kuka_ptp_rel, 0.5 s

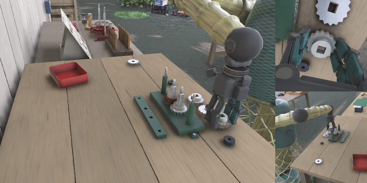R joints 108 -14 82 95 -73 -76 0, 445 400 32, 0 0 -100, -96 -27 0, 55. Torso joints 520. Base. Camera 742 909 418, -6 -86 -50, -100 4 4

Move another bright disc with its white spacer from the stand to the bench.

PTP_REL {A1 -0.41, A2 -0.12, A3 -0.83, A4 0.13, A5 -0.37, A6 0.83, A7 -0.07}
GRIP(69.2)
